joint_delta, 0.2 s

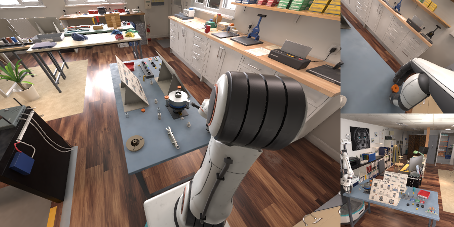R joints 35 2 136 -70 29 86, 411 -327 24, 1 0 -100, 28 -96 0, 38, tips 22 37 177, 34 96 178, 9 96 178, -14 58 94, -30 55 85. Torso joints 460. Base. Head -22 45. Camera 16 125 689, 66 -27 -71, -37 -93 0

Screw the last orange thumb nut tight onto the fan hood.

R500501500498500502493t500505500i500496500m500495500l500500500 B500500500
